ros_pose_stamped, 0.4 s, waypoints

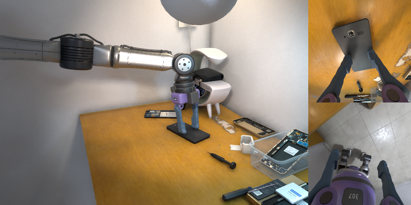R 442 36 227, 0 0 -100, 0 -100 0, 100. L 538 679 26, 14 -7 -99, 46 89 0, 42. Camera 786 -67 407, -42 84 -35, 90 44 -3
right_pose: {position: {x: 0.4418, y: 0.0356, z: 0.2271}, orientation: {x: -1.000, y: 0.000, z: -0.001, w: 0.002}}
right_gripper: {position: 0.1000}
left_pose: {position: {x: 0.5376, y: 0.6788, z: 0.0262}, orientation: {x: 0.237, y: 0.968, z: -0.017, w: 0.077}}
left_gripper: {position: 0.0418}

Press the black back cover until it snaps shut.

right_pose: {position: {x: 0.4434, y: 0.0374, z: 0.2259}, orientation: {x: -1.000, y: 0.000, z: 0.000, w: 0.000}}
left_pose: {position: {x: 0.5375, y: 0.6789, z: 0.0162}, orientation: {x: 0.238, y: 0.968, z: -0.020, w: 0.074}}
